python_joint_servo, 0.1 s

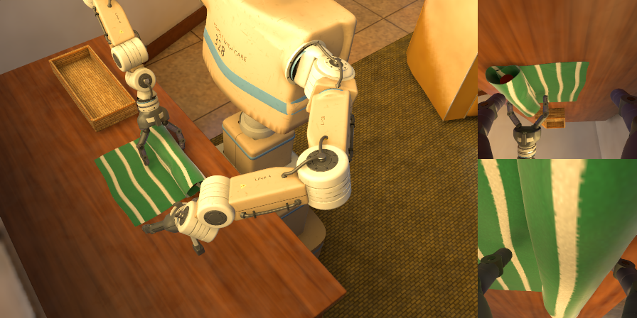R joints 100 13 -122 110 -34 -6 2, 334 -24 26, 4 42 -91, -100 0 -5, 102, tips 0 -59 146, 0 59 147. L joints 103 51 -113 88 -47 38 -41, 439 237 126, 0 -65 -76, 100 0 0, 119, tips 0 68 146, 0 -67 147. Torso joints 520. Base. Camera 627 798 1059, -35 -51 -78, -83 56 0
right.servo_j([1.743, 0.227, -2.133, 1.924, -0.598, -0.103, 0.030])
right.gripper.move(0.102)
right.move_thumb(0.000, -0.059, 0.146)
right.move_index(0.000, 0.059, 0.147)
left.servo_j([1.792, 0.888, -1.969, 1.538, -0.816, 0.660, -0.717])
left.gripper.move(0.119)
left.move_thumb(0.000, 0.068, 0.146)
left.move_index(0.000, -0.067, 0.147)
torso.move(0.520)
base.move(0.000, 0.000, 0.000)

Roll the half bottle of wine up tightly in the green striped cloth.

right.gripper.move(0.101)
left.gripper.move(0.120)
left.move_index(0.000, -0.068, 0.147)
